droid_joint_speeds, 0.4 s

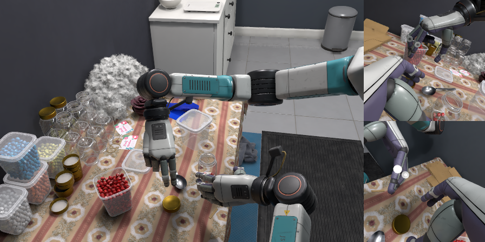R joints 57 31 -42 83 89 -96 -67, 526 -115 126, -1 0 -100, -30 95 0, 67, tips 15 6 122, 24 89 123, 6 89 123, -8 31 78, -18 32 71. L joints 44 20 -89 125 -23 -82 142, 402 -136 107, 38 -77 -52, -90 -43 -2, 87, tips 15 4 122, 21 -98 121, 4 -99 123, -12 -99 120, -28 -97 101. Torso joints 356. Camera 347 429 730, 19 -76 -62, -98 -20 -5

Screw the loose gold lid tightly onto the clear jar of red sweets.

[0.07, -0.24, -0.25, -0.48, -0.01, -0.26, -0.93, 0.28, 0.000, 0.000, 0.000, 0.000, 0.000, 0.000, 0.000, 0.000, 0.000, 0.000, 0.000, 0.000, 0.000, 0.000, 0.000, -0.14, -0.08, -0.06, -0.23, -0.32, 0.15, 0.31, 0.06, 0.000, 0.000, 0.000, 0.000, 0.000, 0.000, 0.000, 0.000, 0.000, 0.000, 0.000, 0.000, 0.000, 0.000, 0.000, -0.001]
